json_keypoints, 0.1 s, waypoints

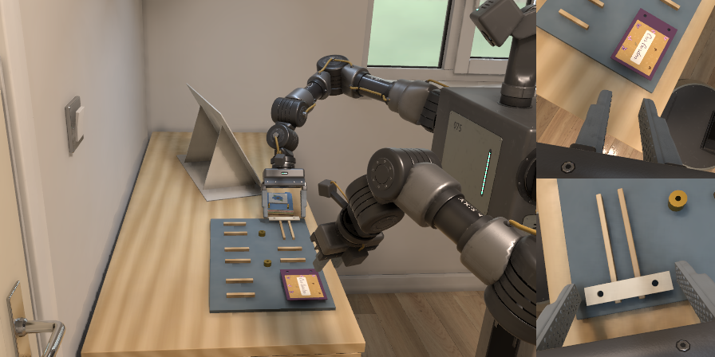R 469 -287 853, 3 53 -85, 100 -6 0, 92. L 482 179 976, 14 -55 -82, -97 -26 1, 28. Base. Camera 747 1015 1483, -16 -91 -37, -99 16 4
{"right": {"points": [465.7, -350.8, 955.1, 413.5, -283.9, 853.4, 525.4, -290.6, 853.3]}, "left": {"points": [465.6, 245.2, 1074.6, 459.4, 172.9, 976.0, 505.4, 185.1, 975.7]}, "base": [0.0, 0.0, 0.000]}

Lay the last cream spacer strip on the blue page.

{"right": {"points": [465.4, -351.3, 953.0, 413.4, -284.4, 851.2, 525.3, -291.2, 851.3]}, "left": {"points": [465.2, 245.7, 1075.1, 459.2, 173.1, 976.8, 505.2, 185.4, 976.4]}, "base": [-0.5, 0.0, 0.001]}
